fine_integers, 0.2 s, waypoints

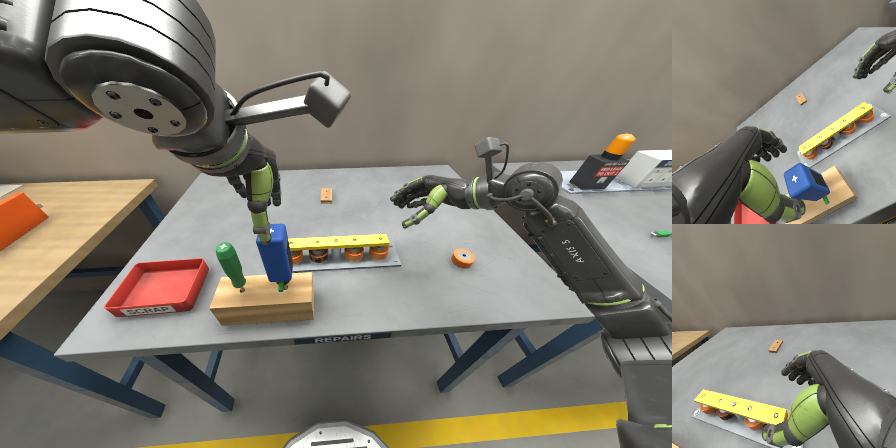R 498 -182 158, 1 75 -67, 100 -1 0, 73, tips 15 3 125, 21 91 126, 4 91 125, -12 92 122, -28 93 108. L 372 75 255, 0 0 -100, -100 -2 0, 70, tips 15 -5 124, 21 -89 126, 4 -90 125, -12 -90 122, -27 -91 109. Base. Head -4 41. Camera 106 -7 461, 76 -5 -65, -7 -100 0
49778,-18233,15753,-17298,-17206,-7784,7272,1494,311,12452,2100,9075,12568,404,9091,12537,-1244,9153,12171,-2772,9270,10798,37228,7483,25546,-22396,21969,6,6963,1519,-457,12440,2097,-8874,12559,410,-8968,12535,-1248,-9013,12157,-2747,-9078,10867,0,0,0,-684,7082

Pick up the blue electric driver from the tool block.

49780,-18238,15743,-17305,-17224,-7785,7278,1508,277,12450,2097,9018,12561,401,9049,12537,-1249,9088,12167,-2769,9265,10814,37147,7405,24853,-22398,21968,5,6947,1523,-468,12431,2099,-8891,12558,408,-8950,12533,-1251,-8994,12157,-2765,-9178,10863,-5,-1,0,-679,7082
